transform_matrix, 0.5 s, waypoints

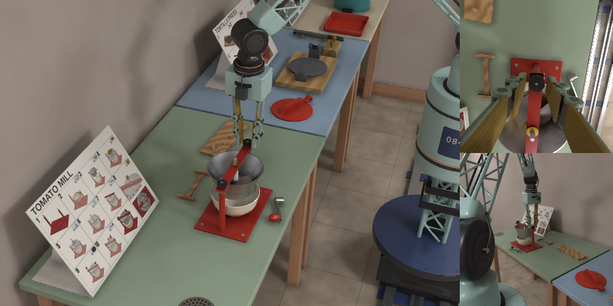R 604 -625 207, 0 0 -100, 5 100 0, 38. Base. Camera 2058 -108 1270, -75 -30 -59, -37 93 0
matrix: -0.998 0.055 -0.002 0.604 0.055 0.998 0.002 -0.625 0.002 0.002 -1.000 0.207; gripper: 0.038
base: 0.000 0.000 0.000

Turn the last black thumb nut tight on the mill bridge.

matrix: -0.724 -0.690 -0.003 0.604 -0.690 0.724 0.000 -0.625 0.002 0.002 -1.000 0.207
